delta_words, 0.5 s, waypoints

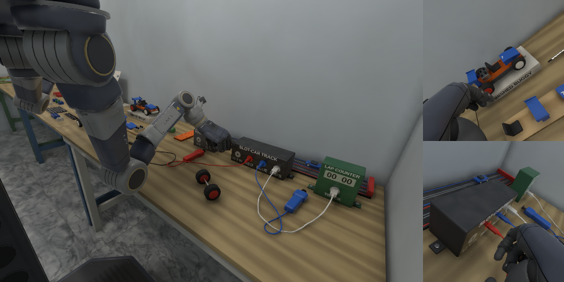R 50 345 691, 16 96 21, 93 -7 -37, 14, tips 17 27 106, 17 67 108, 6 43 74, -10 40 66, -22 39 59. L -602 218 1103, 0 100 0, -62 0 -78, 96, tips 15 12 123, 21 -106 124, 4 -106 125, -13 -107 122, -28 -104 102. Base. Camera 414, 2 41 91, 100 -4 0

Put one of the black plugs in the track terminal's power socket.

R left 159 down 4 away 60 ccw 34 tipleft 2 close 1t500500500i499500500m500500500r500500500l500500500 L right 0 tipaway 0 B500500500
